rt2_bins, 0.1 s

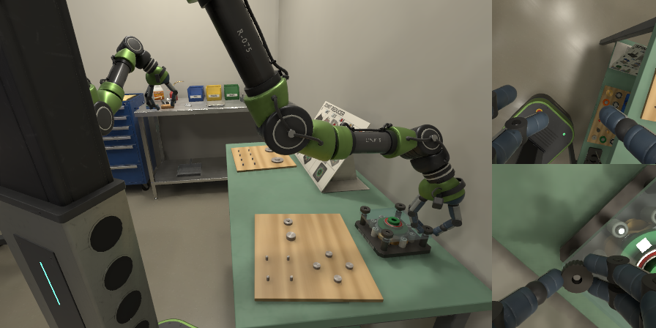R 352 -694 72, 0 0 -100, 14 99 0, 17, tips 0 -17 144, 12 17 146, -12 18 146. L 511 279 308, 18 3 -98, 66 -75 10, 57, tips 0 31 145, 12 -57 147, -12 -29 147. Base. Camera -345 -508 515, 82 40 -41, 42 -91 -3

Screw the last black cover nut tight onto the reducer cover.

0 128 128 128 130 128 125 251 128 128 128 128 128 128 128 128 128 128 128 128 128 128 128 139 128 128 128 128 128 128 128 128 128 128 128 128
